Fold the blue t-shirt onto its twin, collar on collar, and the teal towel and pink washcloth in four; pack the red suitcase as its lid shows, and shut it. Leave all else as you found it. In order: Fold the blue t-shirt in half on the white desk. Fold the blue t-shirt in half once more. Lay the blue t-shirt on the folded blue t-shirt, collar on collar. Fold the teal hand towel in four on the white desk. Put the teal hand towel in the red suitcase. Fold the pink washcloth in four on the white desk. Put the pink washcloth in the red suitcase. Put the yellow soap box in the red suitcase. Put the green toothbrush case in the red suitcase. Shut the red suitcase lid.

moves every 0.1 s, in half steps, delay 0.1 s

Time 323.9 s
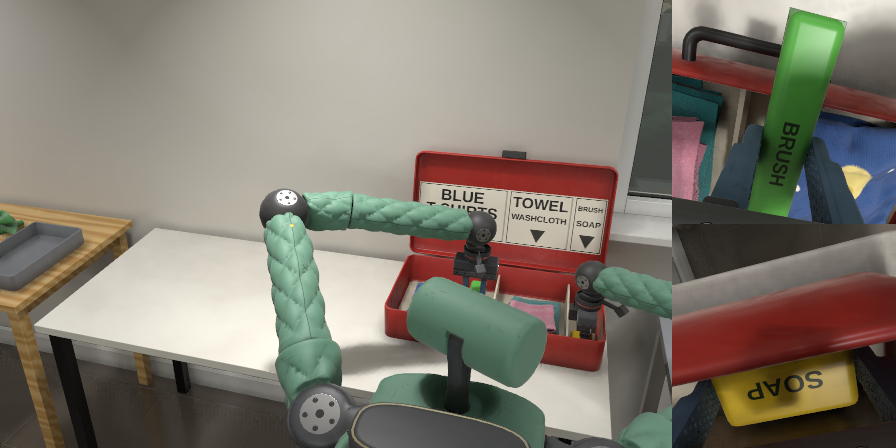C527 R661784621500600500468500405090e721707511 L586750628500600500405500532032e463672608

L498498499500500500497
L498496499500500500497
L498496499500500500497
R497496498500500500510 L497496498501500498497
R498496496500500500508 L496498499501500498497
L496498499500500500497
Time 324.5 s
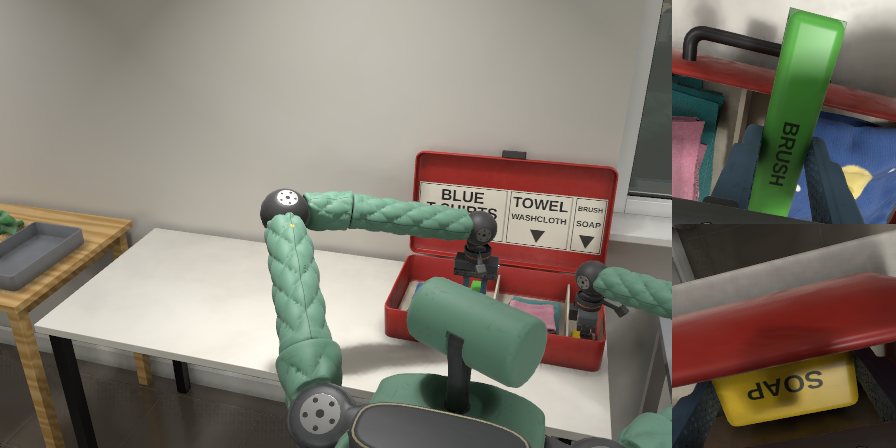C527 R661784621500600500468500405099e721707511 L586750628500600500405500532032e463672608

R498496499 L498496499500500500497
hold
hold
hold
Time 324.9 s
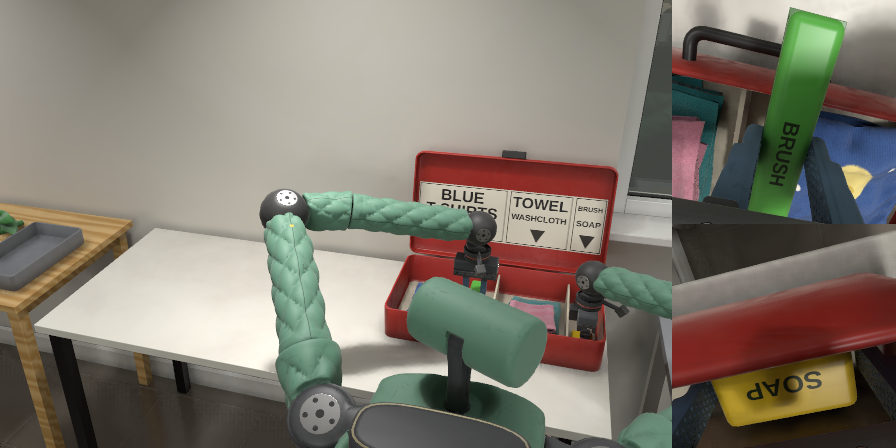C527 R661784621500600500468500405098e721707511 L586750628500600500405500532032e463672608

L496498499500500500497
L498498499500500500497
L498498499500500500497
L498496499500500500497
L497496498500500500497
L497496498500500500497
L497498498500500500497
R496496499 L497498500500500500497
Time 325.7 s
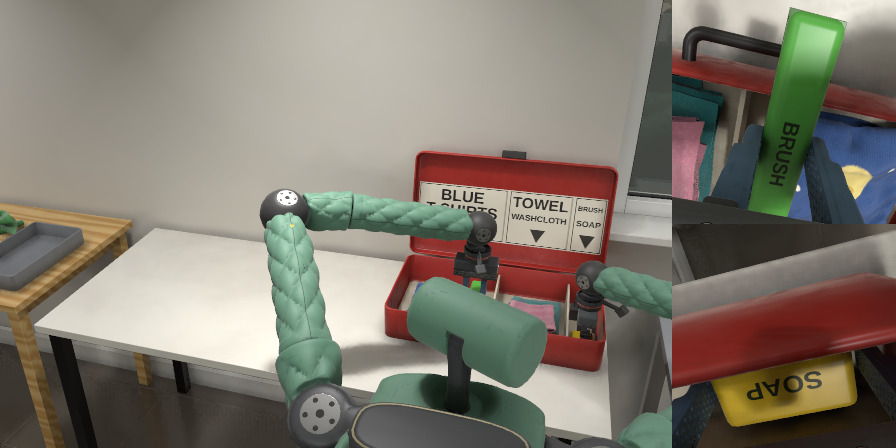C527 R661784621500600500468500405098e721707511 L586750628500600500405500532032e463672608

L498498499500500500497
L498496499500500500497
L497496498501500498497
R498496499 L498496499501500498497
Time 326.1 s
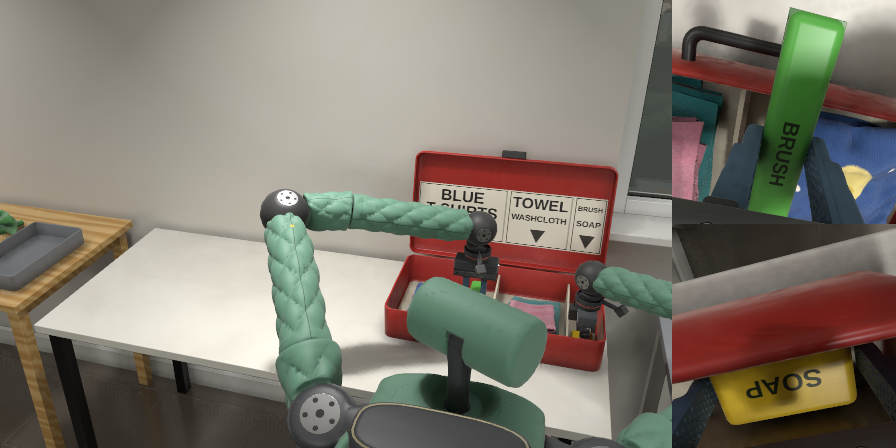C527 R660784621500600500468500405098e721707511 L586750628500600500405500532032e463672608

R498488499 L498498499500500500497
R498474499 L498498499500500500497
R498454499
R498438499
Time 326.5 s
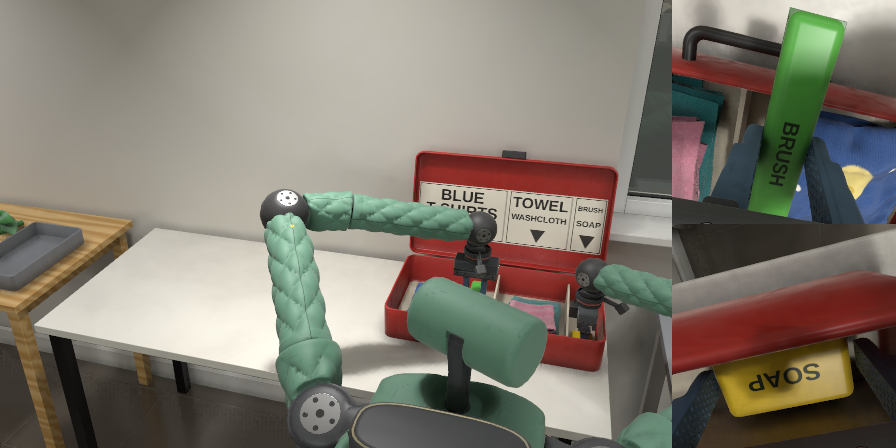C527 R661780621500600500468500405098e721706511 L586751628500600501405500532032e463672608

R498428499e491476508 L496496499500500500497
R498426499e491470506 L496496499500500500497
R498426499
R500426500 L498498499500500500497
